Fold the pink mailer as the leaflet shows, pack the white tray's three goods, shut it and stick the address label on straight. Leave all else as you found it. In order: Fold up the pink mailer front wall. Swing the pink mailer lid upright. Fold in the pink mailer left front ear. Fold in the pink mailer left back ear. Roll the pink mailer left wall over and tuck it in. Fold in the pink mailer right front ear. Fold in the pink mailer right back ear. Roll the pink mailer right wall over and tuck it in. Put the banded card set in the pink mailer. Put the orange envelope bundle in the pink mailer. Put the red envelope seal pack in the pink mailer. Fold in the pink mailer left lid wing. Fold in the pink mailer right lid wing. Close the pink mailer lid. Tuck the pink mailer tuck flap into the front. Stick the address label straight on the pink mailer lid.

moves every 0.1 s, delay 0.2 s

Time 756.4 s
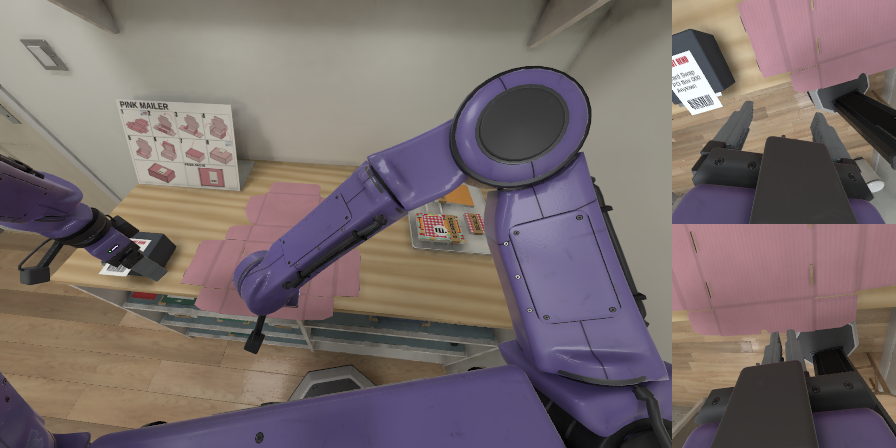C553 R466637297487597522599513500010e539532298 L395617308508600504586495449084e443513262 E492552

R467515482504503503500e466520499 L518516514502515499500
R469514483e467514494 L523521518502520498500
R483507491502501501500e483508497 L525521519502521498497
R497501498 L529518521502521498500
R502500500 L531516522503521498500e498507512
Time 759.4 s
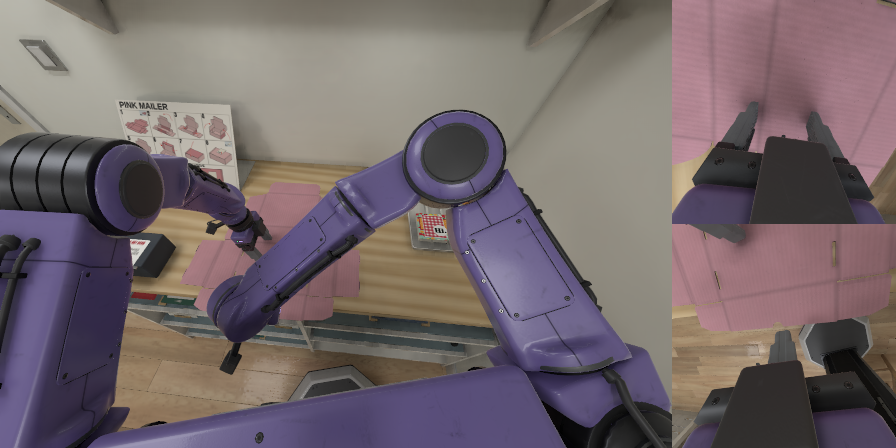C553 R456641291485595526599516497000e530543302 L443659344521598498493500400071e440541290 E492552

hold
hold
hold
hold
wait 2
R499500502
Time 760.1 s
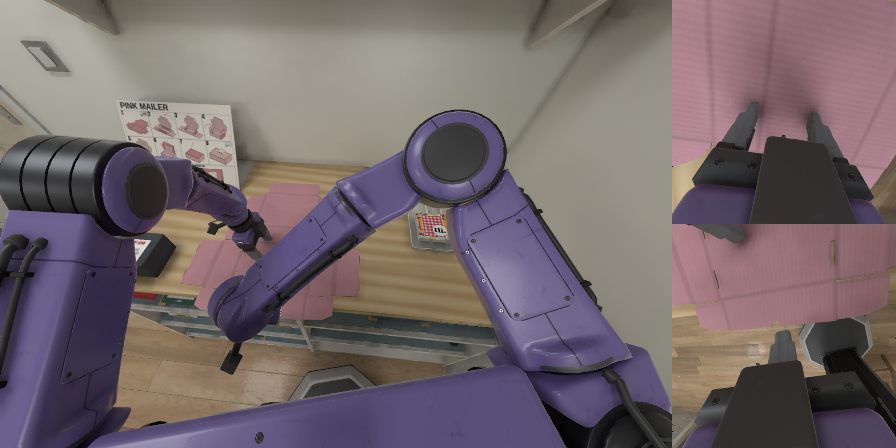C553 R456641292485595527599516497000e530543302 L442659344520598499492500400071e440542291 E492552

hold
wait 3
Re506513510
Re510527518
Re514538523
R500501501e513542521
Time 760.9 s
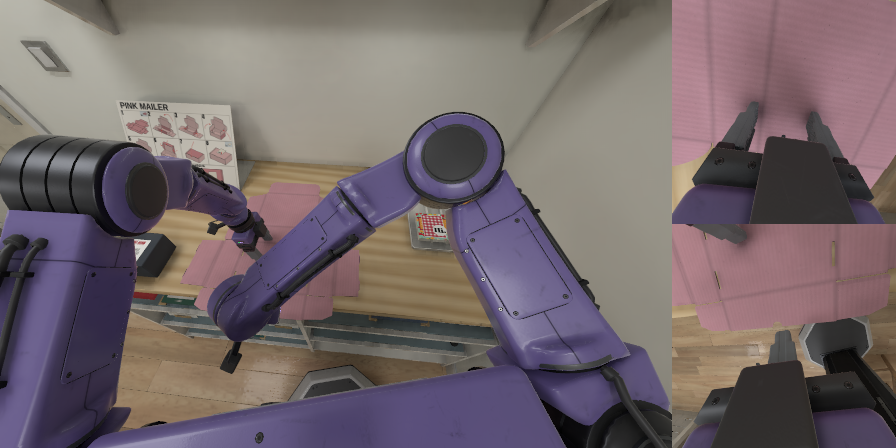C553 R456641292485595527599516497000e530544303 L443659345520598499493500400071e441542291 E492552

Re512543518
Re511545515
R499506500502500500500e508543511
R499524496509499500500e490534501
R498544492516499499500e471523491
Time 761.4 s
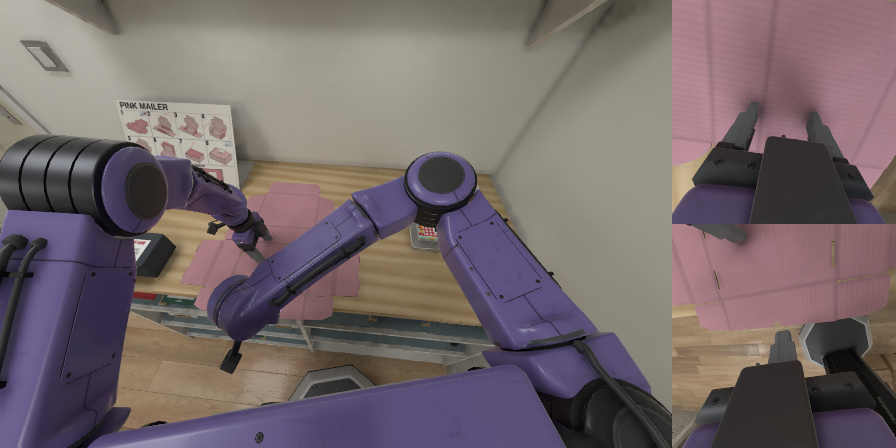C553 R456642292485595527599516497000e537567313 L442659344520598499492500400071e441542291 E492552

R498556490520499499500e459523484
R497553493519499499500e468538485
R499536504512499499500e489540493
R501516514e507532501
R502491521e516509507
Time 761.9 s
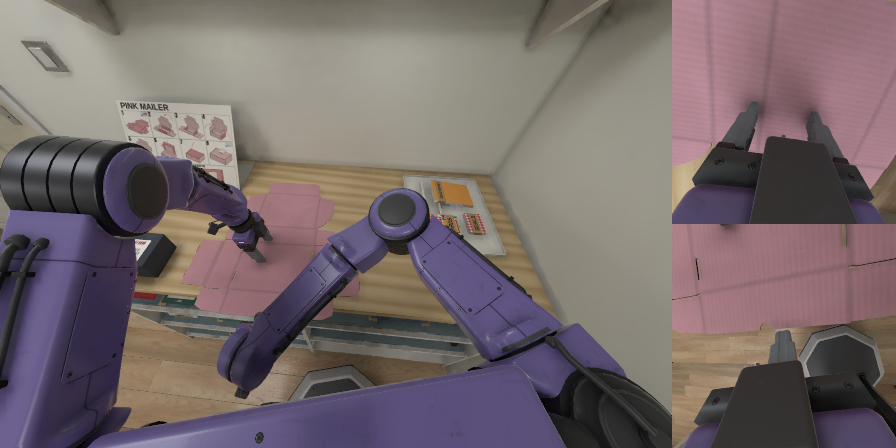C553 R455662289486586549599515503000e525582309 L443659345520598499493500400071e441542291 E492552

R501474521e517491509
R501465525501500501500e517483509
R502465529e518477509
R503472535e518478508
R504481539e519483507
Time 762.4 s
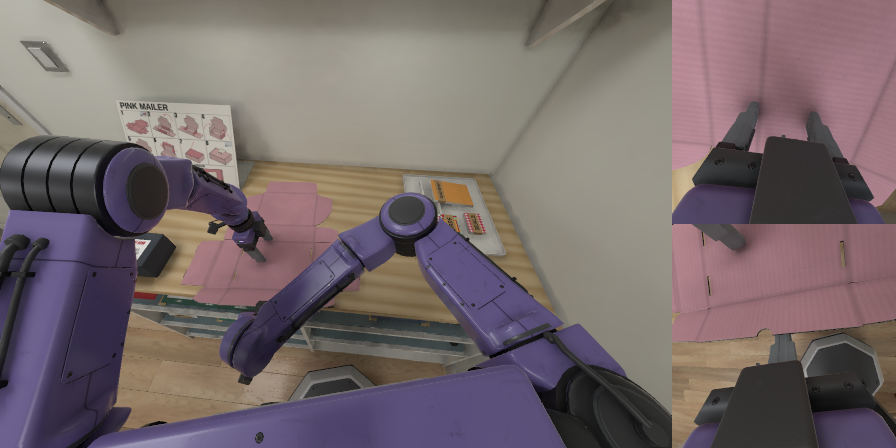C553 R456654296485586549599515503000e531582311 L443659345520598499492500400070e440542291 E492552

R504492542e519493507
R503501541e516502504
R501504529e511503503
Re504503501
hold
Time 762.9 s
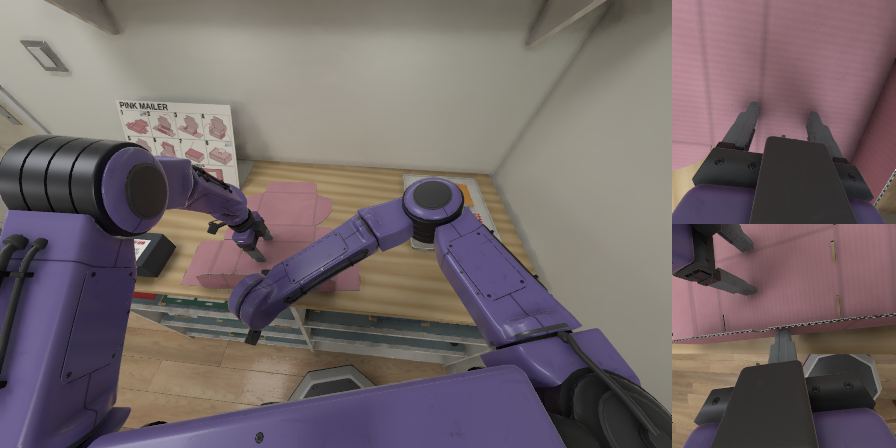C553 R457648313485586550599515503000e539577315 L443659345520598499493500400070e440542291 E492552

hold
hold
R501497501
R509483492499500501500
R519468484497499502510e521479504
R530463487496498505507e539480506
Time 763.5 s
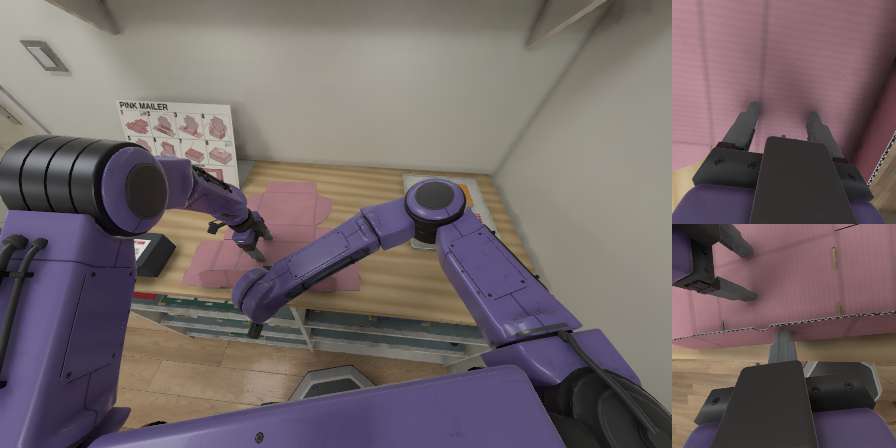C553 R458648314485586550599516503000e541577315 L443659345520598499493500400070e440542291 E492552

R536470499496497508510e558490506
R541483518497497511500e574503502
R544494531498497514509e586515494 L500502498
R546499538499497515500e593519483 L499484498e503488494
R547500540499496516508e591519472 L499462498500499499500e505474486
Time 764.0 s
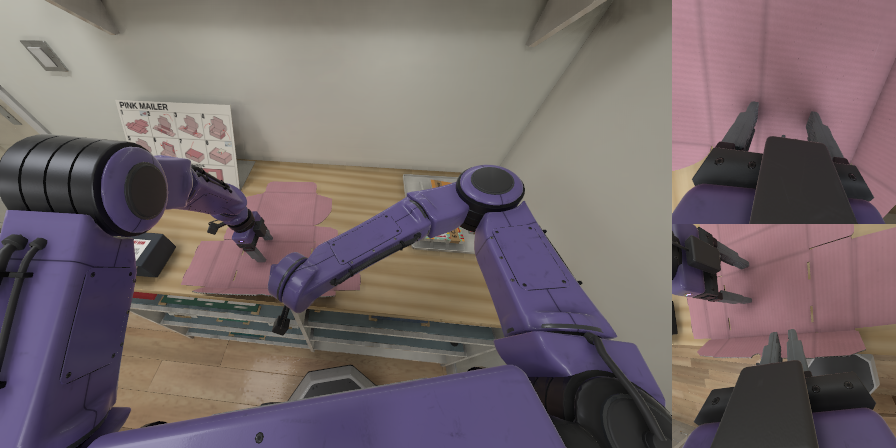C553 R472635313473585545596527506022e561572317 L443658345520598499493500400071e440541291 E492552

R547499539499496515500e586516462 L499445497
R547499538499496516509 L499446490501499500493
R543500539499496516500 L499460477504499500500
R537503542499496517506 L497477463508500499493
R530504545498495518500 L496491451511500499500e488465459
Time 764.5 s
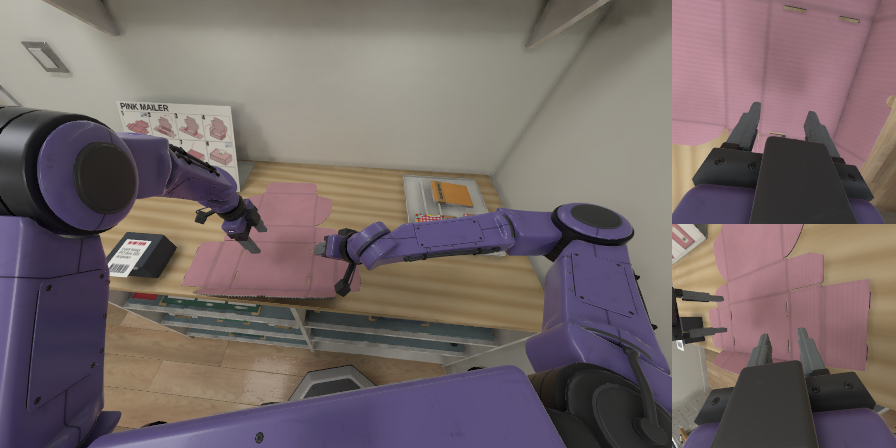C553 R493636331450577540586550510039e600581304 L442642342520598500494501400064e442532284 E492552

R524505547497494519506 L495497444512500499493e480469458
R519504546498494519500 L496500445511500499500e474474460
R516504545498496519500e502512496 L497499449510500499500
R514506545498496518507e497529498 L497503454509500499495
R514506548498495519500e490545500 L496508458509500499500
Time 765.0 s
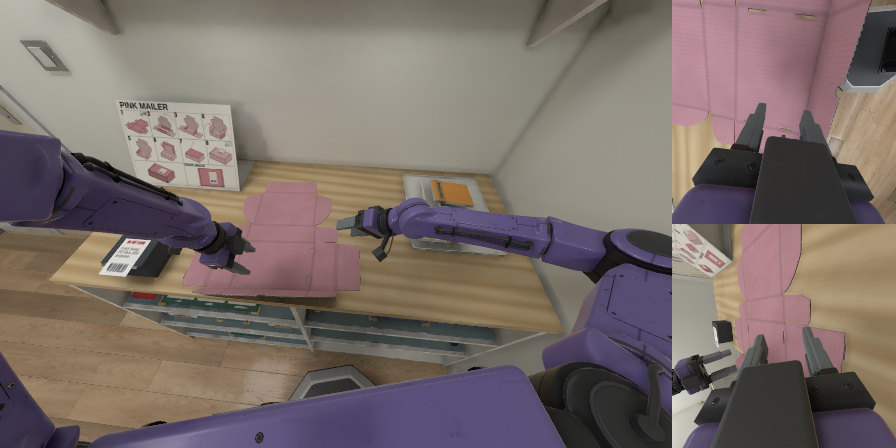C553 R507638354426559532565575514051e615583291 L441637318522596519494521402050e433513263 E492552

R515506550498494521506 L498517471506501500500
R516505551498494522500 L499529489503501500500
R516505551497494522506 L500538505
R517506551497495522500 L501542512
R514505542498496518500 L500535512
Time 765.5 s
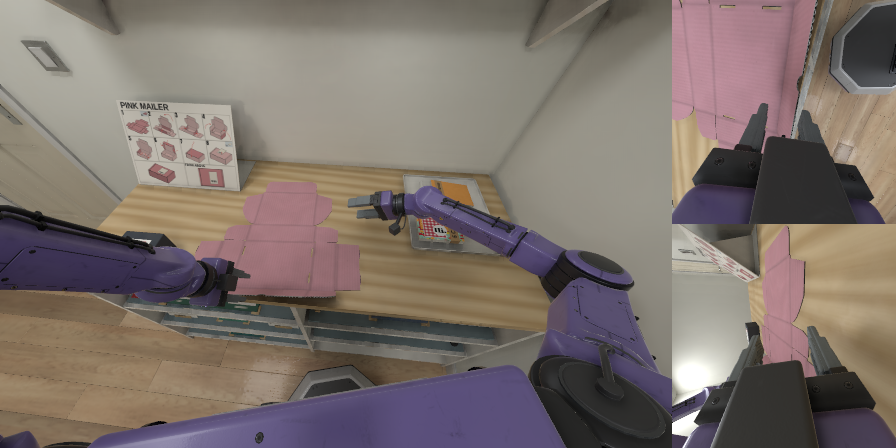C553 R514640376409534522537592514070e606602294 L440646307523593527494529405045e412518262 E492552

R508502524499498511500 L500520506
hold
hold
hold
L500500501500499500460
